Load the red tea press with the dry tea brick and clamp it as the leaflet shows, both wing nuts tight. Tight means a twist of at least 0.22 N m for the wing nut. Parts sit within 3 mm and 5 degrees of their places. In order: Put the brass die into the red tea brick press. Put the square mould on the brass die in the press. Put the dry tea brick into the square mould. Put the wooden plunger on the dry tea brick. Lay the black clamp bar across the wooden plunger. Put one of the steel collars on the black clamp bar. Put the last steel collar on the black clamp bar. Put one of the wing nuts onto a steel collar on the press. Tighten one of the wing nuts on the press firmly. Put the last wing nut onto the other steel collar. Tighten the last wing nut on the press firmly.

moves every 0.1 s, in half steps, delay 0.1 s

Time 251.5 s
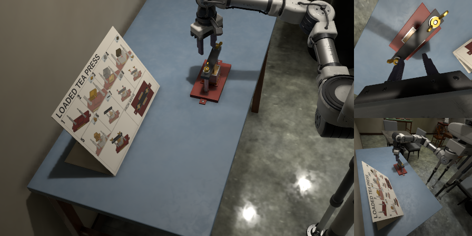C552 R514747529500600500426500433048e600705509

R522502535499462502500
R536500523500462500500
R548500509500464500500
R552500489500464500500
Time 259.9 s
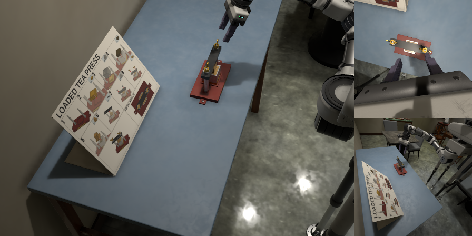C552 R529728525463593495487500599060e633701502

hold
hold
hold
hold
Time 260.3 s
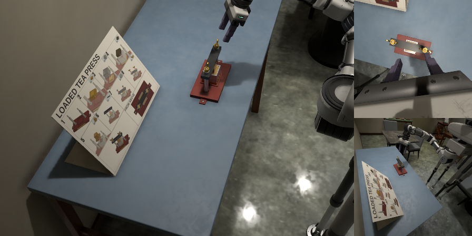C552 R529728525463593495487500599060e633701502

done
